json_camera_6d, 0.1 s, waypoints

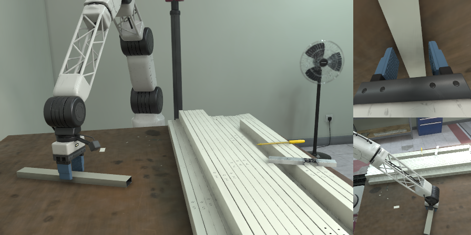R -324 167 1021, 3 97 23, -26 23 -94, 56. Camera 411, -3 -97 -23
{"arm": {"position": [-0.324, 0.167, 1.021], "rotation": [0.964, 0.028, -0.265, -0.264, 0.226, -0.938], "gripper": 0.056}}

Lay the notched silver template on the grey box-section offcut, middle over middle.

{"arm": {"position": [-0.321, 0.147, 1.016], "rotation": [0.964, 0.027, -0.266, -0.265, 0.226, -0.937], "gripper": 0.056}}
